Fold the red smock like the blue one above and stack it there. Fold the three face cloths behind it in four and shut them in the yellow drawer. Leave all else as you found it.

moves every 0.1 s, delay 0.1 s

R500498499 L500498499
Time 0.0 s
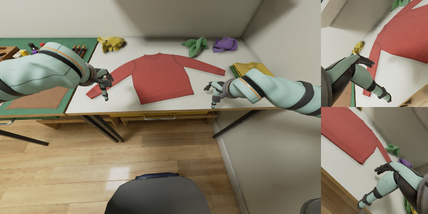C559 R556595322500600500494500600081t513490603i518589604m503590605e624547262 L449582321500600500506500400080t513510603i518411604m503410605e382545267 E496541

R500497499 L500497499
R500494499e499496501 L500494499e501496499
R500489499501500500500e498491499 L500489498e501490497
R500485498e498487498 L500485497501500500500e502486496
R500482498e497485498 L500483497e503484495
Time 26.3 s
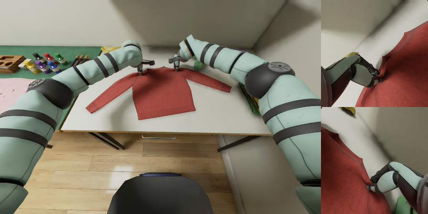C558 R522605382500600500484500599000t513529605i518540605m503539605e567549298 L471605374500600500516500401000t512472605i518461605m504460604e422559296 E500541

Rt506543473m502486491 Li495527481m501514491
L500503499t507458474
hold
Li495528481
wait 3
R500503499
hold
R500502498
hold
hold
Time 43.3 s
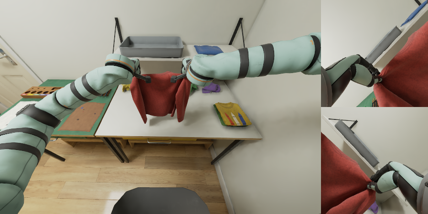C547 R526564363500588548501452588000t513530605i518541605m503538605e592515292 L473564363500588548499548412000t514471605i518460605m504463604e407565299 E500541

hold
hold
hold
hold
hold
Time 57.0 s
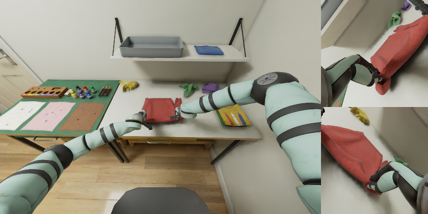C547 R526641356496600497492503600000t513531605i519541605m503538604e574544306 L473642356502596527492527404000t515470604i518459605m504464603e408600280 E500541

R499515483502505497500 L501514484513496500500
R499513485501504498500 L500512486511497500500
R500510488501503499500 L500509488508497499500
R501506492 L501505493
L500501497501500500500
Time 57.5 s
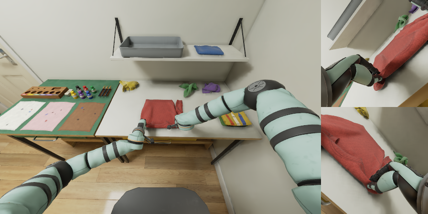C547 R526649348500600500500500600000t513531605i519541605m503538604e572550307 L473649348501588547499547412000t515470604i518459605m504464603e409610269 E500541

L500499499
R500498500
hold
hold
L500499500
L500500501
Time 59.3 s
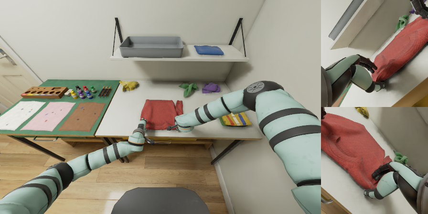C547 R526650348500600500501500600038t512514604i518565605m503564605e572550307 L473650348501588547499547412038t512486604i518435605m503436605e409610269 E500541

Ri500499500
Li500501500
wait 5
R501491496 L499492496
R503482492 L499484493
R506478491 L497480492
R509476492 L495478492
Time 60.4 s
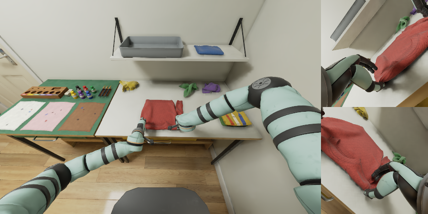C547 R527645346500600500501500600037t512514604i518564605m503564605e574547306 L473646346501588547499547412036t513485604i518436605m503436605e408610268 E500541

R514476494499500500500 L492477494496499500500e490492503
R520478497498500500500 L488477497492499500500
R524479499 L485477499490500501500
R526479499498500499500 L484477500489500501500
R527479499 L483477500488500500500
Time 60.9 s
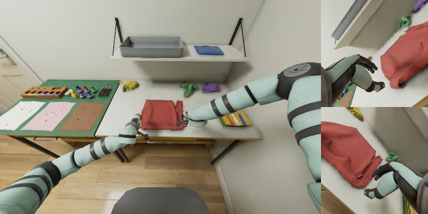C547 R537633344500600499501501600037t512514604i518564605m503564605e583536303 L466634344500593536499536407036t513485604i518436605m503436605e401605269 E500541

R527480499498500500500 L482477500488500500500
R526481499e522487485 L483478501488500500500e494491506
R524482499499500500500e521490485 L484480501489500501500e491482512
R520484499499500500500e517491487 L486483500491499501500e489478513
R517487499e514495489 L489485500493499500500e493485507
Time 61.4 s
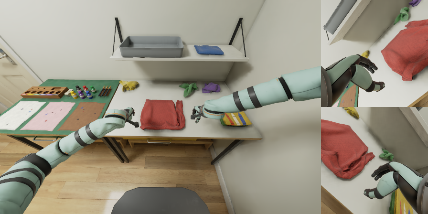C547 R551623344500600496500504600037t512514604i518564605m503564605e596527294 L457623345499599515499515401036t513485604i518436605m503436605e395597273 E500541

R510492499499500500500e507497494 L493491500
R503496499e503500498 L497496499499500500500
hold
hold
hold
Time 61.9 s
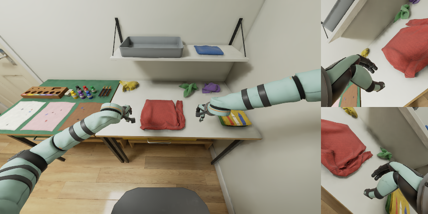C547 R555621344500600495500505600037t512514604i518564605m503564605e600526291 L454621345500599510500510401036t513485604i518436605m503436605e393593275 E500541

hold
R499499499500501500500
R496500497499502502500
R489501494496504507500
R481503492493507512500e497505504
R473503490491510517500e496506505
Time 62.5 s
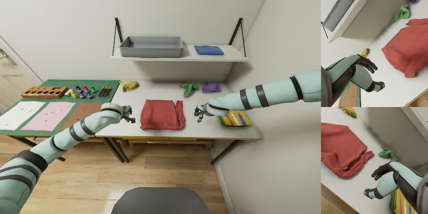C547 R551622343492599491505510599037t512514604i518564605m503564605e600526291 L454621345500599511500511401036t513485604i518436605m503436605e393593275 E500541

R465502487489513522500e497509505
R458500485485517527500e498513505
R451495485481520532500e497514506
R446488486478524536500e497516506
R443481489475527539500e497518506
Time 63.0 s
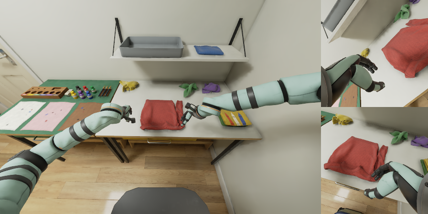C547 R523620335435572476523550584037t512514604i518564605m503564605e598533295 L454621344500599510500510401036t513485604i518436605m503436605e393593275 E500541

R442473494471530541500e497521506
R445465501467533544500e498523505
R451459509463536546500e497525505
R461456518460538547500
R473457527457539548500
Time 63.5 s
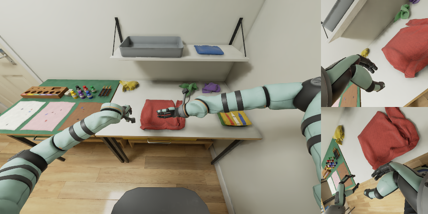C547 R495601338400498507501596530037t512514604i518564605m503564605e596542297 L454620344500599510500510401036t513485604i518436605m503436605e393593275 E500541

R486461534454539549500
R501470539452540549500
R514482540451540549500
R523495538450539548500
R529509532450539547500
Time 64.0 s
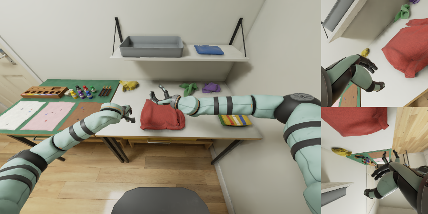C547 R496585361461474588420557481037t512514604i518564605m503564605e594556298 L454620344500599511500511401036t513485604i518436605m503436605e393593275 E500541

R531521524452538544500
R531531514454537541500
R528536503455535538500e496526494
R524537494457533534500
R519536487460531530500
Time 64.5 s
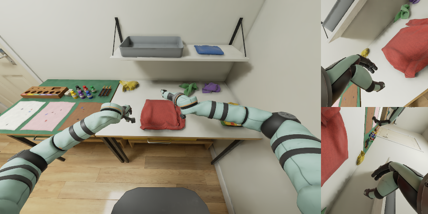C547 R514603370518555581407482533037t512514604i518564605m503564605e593572295 L454620344500599511500511401036t513485604i518436605m503436605e393593275 E500541

R515534482464528525500
R510529479468524521500
R506523478471520518500e497515494
R503518479475517514500e497514494
R502513481480514511500e497510496
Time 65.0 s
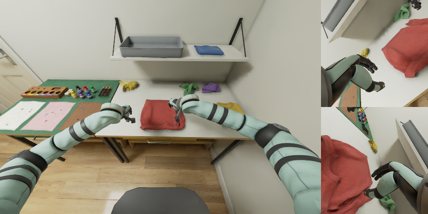C547 R520621358509597522444487582037t512514604i518564605m503564605e592582291 L454621344500599511500511401036t513485604i518436605m503436605e393593275 E500541

R501508485485510508500e499507497
R501505489489506505500e498505498
R500501494494503503500
R500499497
hold
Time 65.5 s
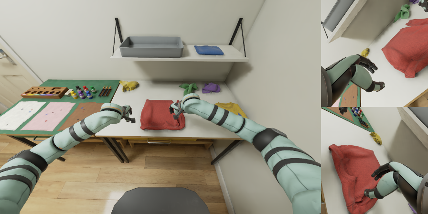C547 R520626352500600500457500590037t512514604i518564605m503564605e592586290 L454621345500599511500511401036t513485604i518436605m503436605e393593275 E500541

hold
R500499499i500501500 L502499500t500501500i500499500
R499502500500501500500t500498500i500502500m500502500 L506502501500502500500t500503500i500497500m500498500
R498506500 L510506503499505500500
R497509500500501499500m500502500 L514509504498508501500
R497510500501502499500i500501500 L517510505498509501500
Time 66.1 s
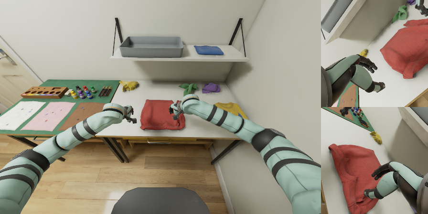C547 R519628352500600500458500591040t512513604i518565605m503566605e590587290 L458623346500600509494509401040t512487604i518434605m503434605e396594277 E500541

R496511501 L519510505498510500500
R496512501500501500500 L520511506498510500500
R496512501500502500500 L520512506498510500500
R496512500 L520511506498510500500
R497512500501501500500 L519512505498510500500
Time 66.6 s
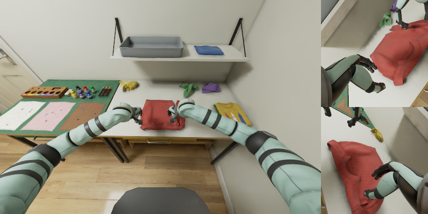C547 R517635353500600500460501592041t512513604i518566605m503566605e587590289 L467630349500600505477505403041t512488604i518434605m503434605e401595281 E500541

R497513500 L519512505498511500500
R498513500500501500500 L518513505498511500500
R499512500 L517513505498509500500
R498512499 L514516503499506500500
R499513499 L510518502500503500500
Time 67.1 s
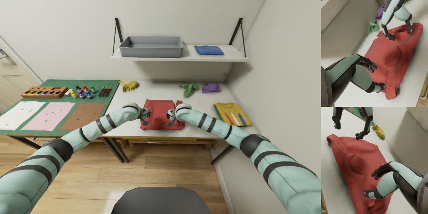C547 R515642353501600500462500592041t512513604i518566605m503566605e584594288 L478638352500600500459500409041t512488604i518434605m503434605e409595285 E500541

R499512499 L507519500500502500500
R499511499 L504519499
R499509499 L503517499
R500507499 L502514499
R500503499 L501507499
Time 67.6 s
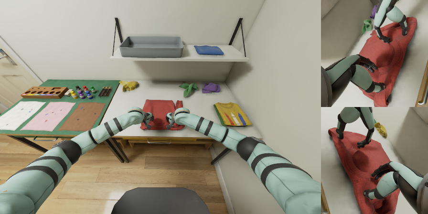C547 R515650354501600500462500592041t512513604i518566605m503566605e582597287 L481649353500600500456500410041t512488604i518434605m503434605e414599285 E500541

R500500499
hold
hold
R500500499t500503500i500497500m500497500 L500500499t500497500i500503500m500503500
R500501499t500505500i500495500m500495500 L500501499t500494500i500505500m500505500
Ri500495500 L500500498
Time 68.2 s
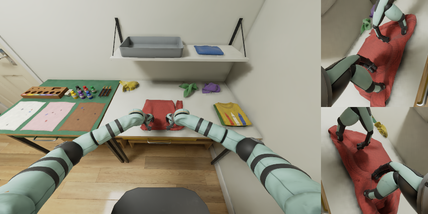C547 R515651354501600500462500592040t512513604i518566605m503566605e581597286 L481651353500600500456500410041t512487604i518434605m503434605e415600284 E500541

R500499498t500505500i500495500m500495500 Li500505500m500505500
Rt500504500i500495500m500495500 L500499498t500496500i500504500m500505500
R500498498t500504500i500495500m500495500 L500499498i500504500m500505500
R500498498t500504500i500495500m500495500 L500498498t500497500i500504500m500505500
R500499498t500504500i500495500m500495500 L500498498t500497500i500504500m500505500
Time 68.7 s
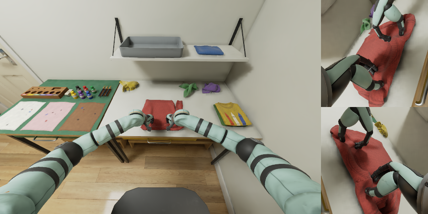C547 R515652353501600500462500592026t512519605i518558605m503558605e582598286 L481652353500600500456500410027t513481604i518441605m503442605e415600284 E500541

R500499498t500505500i500495500m500495500 L500499498t500496500i500504500m500505500
R500498497t500505500i500494500m500495500 L500499497t500496500i500504500m500505500
Rt500505500i500494500m500495500 Lt500496500i500505500m500505500
Rt500505500i500494500m500495500 L500498498t500496500i500505500m500505500
R500499498t500505500i500494500m500495500 Lt500496500i500505500m500505500
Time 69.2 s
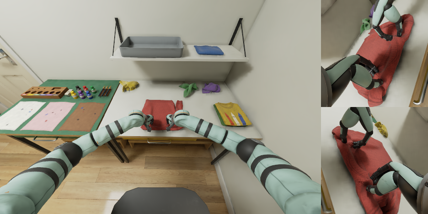C547 R515652352501600500462500592011t513526605i518549606m503550605e582598286 L482652352500600500456500410015t513476604i518447605m503450605e414600284 E500541

Rt500505500i500494500m500495500 L500499498t500496500i500505500m500505500
Rt500505500i500493499m500494500 Lt500496500i500505500m500506500
Rt500506499i500493498m500494499 Lt500495500i500506500m500506500
Rt500506499i500494498m500494499 Lt500495500i500506500m500506500
Rt500507499m500494499 Lt500495500i500507499m500506499
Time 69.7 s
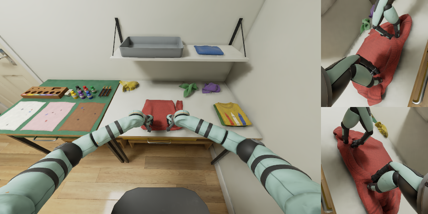C547 R515652352501600500462500592000t513530605i518543606m503544606e582598286 L482652352500600500456500410004t513472605i518453606m503456606e414600284 E500541

Rt502517493i498489495m501495497 Lt500494500i500507498
Rt504532483i497478488m501490493 Lt500493499
Rt507542472i496470481m502486490 Lt500490497i499507497m501504498
Rm501486491 Lt502473488i497518492m501510495
Lt505461476i495527484m502515490
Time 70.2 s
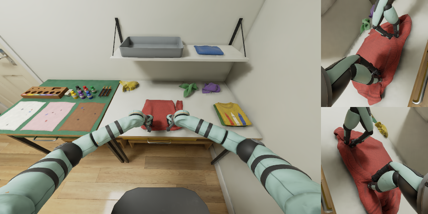C547 R515652352500600500462500592000t513532605i517543606m504540604e582598286 L482652352500600500456500410000t513470606i519457606m503460606e414600284 E500541

Lt506457471i495530481m501517489
Rt506541472
hold
hold
R500495497 L500494498
R500491495 L500490496
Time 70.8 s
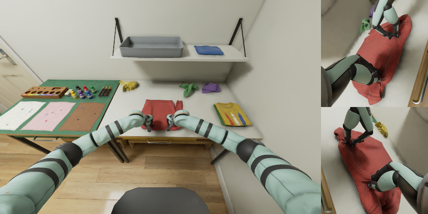C547 R515652352500600500462500592000t513533605i518543606m504537603e582598286 L482652352500600500456500410000t513469605i518458605m503461606e414600284 E500541

R501488494 L500488494
R501487493501500500500 L500488493
R500487491503500501500 L501487492502499499500
R500488490505500502500 L501488491505499497500
R500490489508500504500 L500489490509499496500
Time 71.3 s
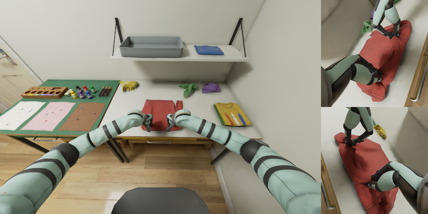C547 R515646349500600502462498592000t513533605i518543606m504537603e585598284 L482646349500600501456501410000t514469605i518458605m504461606e412600283 E500541

R500491487510500505500 L500491488511498495500
R501492487512500505500e513509484 L500492487512497495500e490511482
R501493487512499505500 L500493488511498495500e491511481
R501495489510499504500 L500495490509499495500e495510483
R501495492507500503500 L500495492507498496500
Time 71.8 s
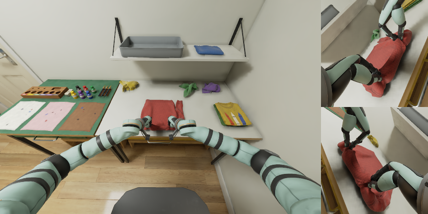C547 R515642344491597521462477590000t513533605i518543606m504537603e592602276 L482641344509597521460523411000t514469605i519458606m504461606e406605273 E500541

R500497495
L500499498501500500500
hold
hold
hold
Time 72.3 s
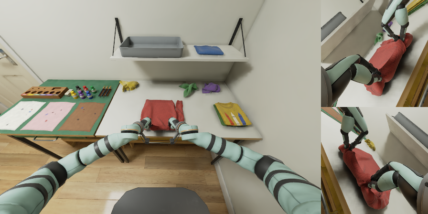C547 R515641342489596527463471588000t513533605i518543606m504537603e593604273 L482641342512596527463529412000t514469605i519458606m504461606e405608269 E500541

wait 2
R500499498501500500500 L500499498501500500500
R500500495503500501500 L500500496503500499500
R500502492505500503500 L500502492505500498500
R500503489509500504500 L499504488509500496500
R500505487511500505500 L500504487511500495500
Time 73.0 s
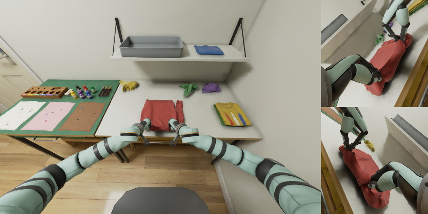C547 R515642340487594531464466587000t513533605i518543606m504537603e594606269 L482642340513594531463533413000t514469605i519458606m504461606e405609266 E500541

R500506487512500505500 L500505487512500495500
R501507487512500505500 L499507487513500495500
R501508488512500505500 L499509488513500495500
R500509489513500505500 L500510489512500495500
R500509491513500505500e490516469 L500509490512500495500
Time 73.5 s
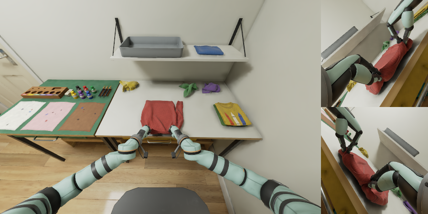C547 R514646334478582553468443576000t513534604i518543606m504537603e593617250 L482646334523582553468557425000t514468605i519457606m504461606e407619246 E500541

R501509492512500505500e487514470 L499508492512500495500
R501508493510500505500e486512473 L499507493510500495500t506458472
R500506494507500503500e488509480 L499507494507500497500e523510473
R500503496 L500505496504500499500e514506485
R500500498 Le505502495
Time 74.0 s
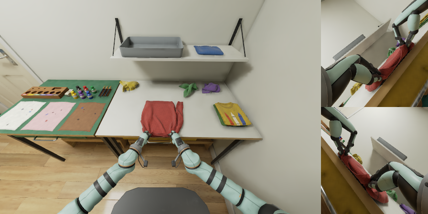C547 R514650331472570566473428564000t513534604i518543606m504537603e587622239 L482650331529570565473571436000t514468605i519457606m503461606e417625232 E500541

hold
hold
hold
hold
hold
hold
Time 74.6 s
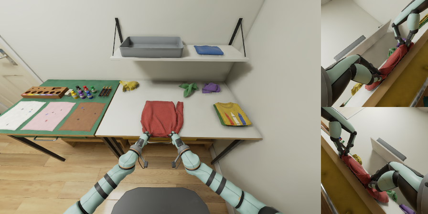C547 R514650331472570566473428564000t513534604i518543606m504537603e587622239 L482650331529569566473572436000t514468605i519457606m504461606e417625231 E500541

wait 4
Rt506536477i496474484m501493495 Lt505462476i495527484m501512492
Rt503518491i498490494m500504499 Lt502480490i498509495m500499497
Rt500494499i499509499m500514501 Lt499504499i499491499m500486501
Rt500485501i500516500m500517502 Lt499513500i500484500m500483500
Rt501482500i501517499m500520502 Lt499516500i499483499m500483500
Rt500486501 Lm500488499
Rt500495500i500504500m500507501 Lt500505500i499496500m500494500
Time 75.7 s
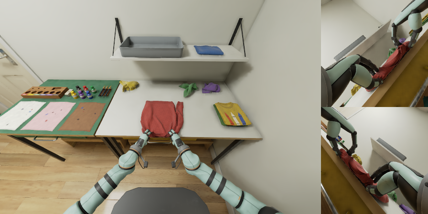C547 R514650331472570566473428564024t513521604i518558605m503557605e587622239 L482650331529569566473572436023t513479604i518441605m503444605e417625231 E500541

Rm500501500 Li500501500
Rt500501500i500498501
hold
Ri500499500m500499500 Lm500501500
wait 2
R500498493 L500498492
R500497486 L499497485
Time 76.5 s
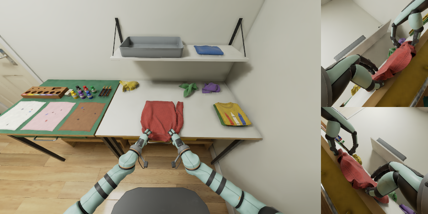C547 R514650331472570566473428564028t513519604i518559605m503559605e587622239 L482650331529569566473572436028t513481604i518441605m503441605e417625231 E500541

R501494483499500500500 L499494483499500501500
R503492484497500499500 L498491484498500501500
R504488488493501497500 L496488489494500502500
R506485492489501495500 L495486493489500505500
R508484498487500495500 L494485496487499506500
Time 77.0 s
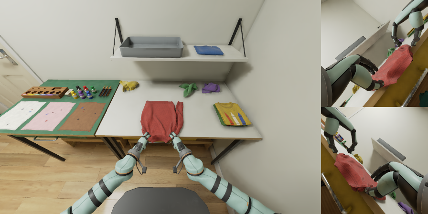C547 R516647324474574562472433568028t513519604i518559605m503559605e591621236 L481647324527573563472568433028t513481604i518441605m503441605e410623230 E500541

R511483501487500495500 L492483500487499505500
R514482504487501495500 L491482504487499505500
R516482507487502495500 L489482507487498505500
R518481509487503496500e514481527 L488481509487498505500
R519482510487503496500 L488481510487498504500
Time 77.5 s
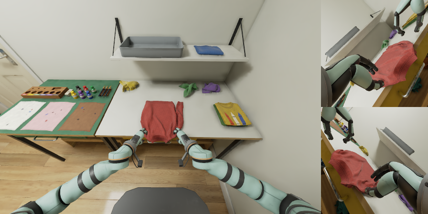C547 R523639324483589543468454583028t513519604i518559605m503559605e602612248 L475639324517588543467547418028t513481604i518441605m503441605e399615244 E500541

R519482511487503495500 L487482511487497504500e494485530
R519482511488503495500 L487482511487497505500
R519483510488502496500 L488482511487497505500
R517484509488502496500 L488483510487497504500
R515486508490502496500 L490485508490498504500
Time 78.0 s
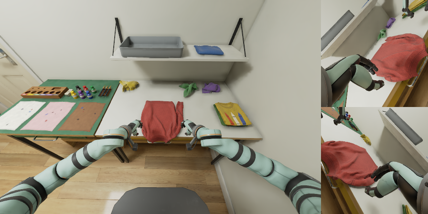C547 R534630329493597521470478593028t513519604i518559605m503559605e608601260 L468630330507598521469522408028t513481604i518441605m503441605e396607260 E500541

R512488506493502497500 L492488506493499503500
R507492503496501499500 L495492503
R502496500
hold
hold
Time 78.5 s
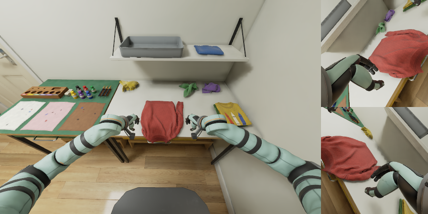C547 R539625332497599510471490595028t513519604i518559605m503559605e610594266 L464625332503599510470510405028t513481604i518441605m503441605e395603266 E500541

hold
hold
hold
R499500500
hold
hold
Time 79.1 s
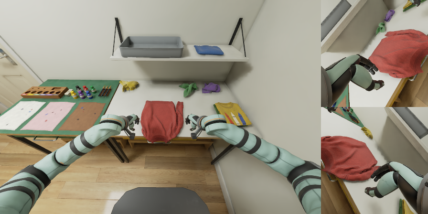C547 R539626332497599510471490595028t513519604i518559605m503559605e610595266 L464625332503599510470510405028t513481604i518441605m503441605e395603266 E500541

hold
R493494504500499500500 L496494504499501500500t500504500i500496500m500495500
R486489510499497499500 L492489509499502500500
R482486515499495499500 L489485513499503501500i500496500m500496500
R479484517499494499500 L488483515499504501500
R476482519499494499500 L487481516499505500500
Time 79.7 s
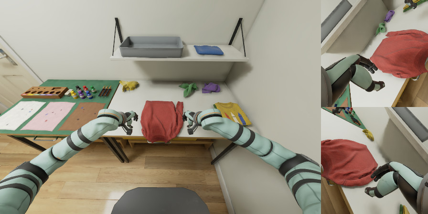C547 R533622338497600508466491594028t513519604i518559605m503559605e604593275 L461621337502600508466508406035t513485604i518437605m503436605e393597270 E500541

R475481519499494500500 L487480517498505500500
R475481519499493500500 L486480517498505501500
R475481519499493499500 L486480517499505501500
R475481519499494499500 L486481517499505501500
R476482520499494500500 L486480517499505501500
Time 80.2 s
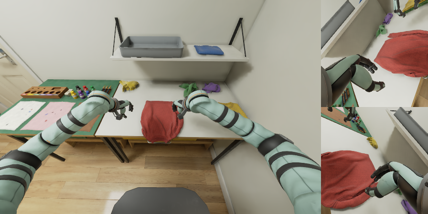C547 R519612349499600505454495589028t513519604i518559605m503559605e591586290 L453611347502600505457505410036t513485604i518436605m503436605e389587276 E500541

R476482520499493500500 L487480517499504500500
R476481519499493500500 L487480517499504500500
R476481519499494499500 L487480517498505501500
R476481519499494499500 L487480517499505501500
R477482518500494500500 L487481516499504501500
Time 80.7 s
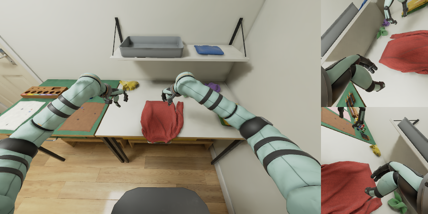C547 R507604359500600502444498583028t513519604i518559605m503559605e579579299 L446602356501600502450502414036t513485604i518436605m503436605e389580281 E500541

R479483517500494500500 L488483514499504501500
R482485515500495500500 L491485512499504501500
R485488512500497500500 L493487510
R493493506 L496491505500501500500
R499497500
